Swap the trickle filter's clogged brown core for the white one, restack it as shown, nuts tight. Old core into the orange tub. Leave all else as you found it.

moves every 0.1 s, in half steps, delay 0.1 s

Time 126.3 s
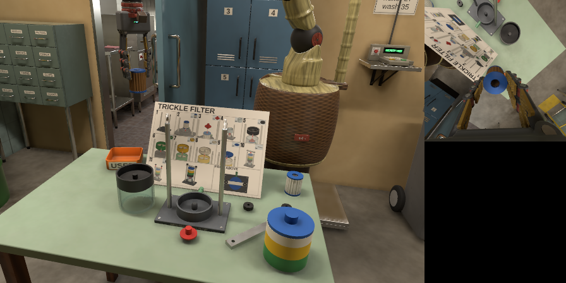C523 R438544494500600500418500443053e528442539

R444560566
R450572560
R455580554
R463590545
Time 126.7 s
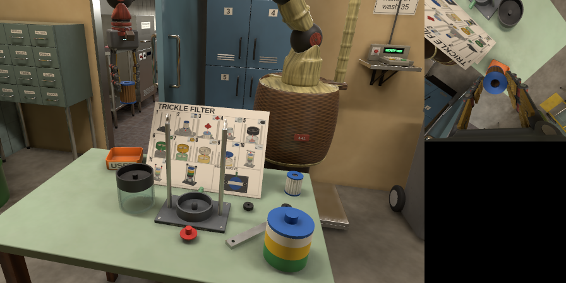C523 R425559508501600500418500443053e518451543

R470596535
R478600528
R482602522
R490604515
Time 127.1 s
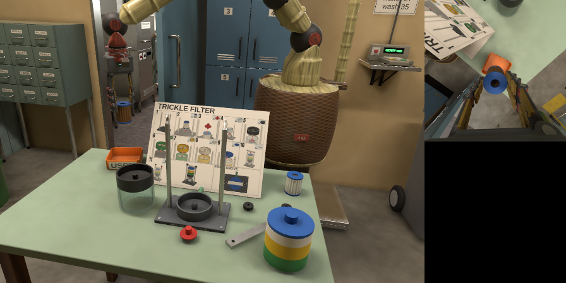C523 R418581516501600500418501443053e508463545

R495602511
R500586507
R502564501
R503536500
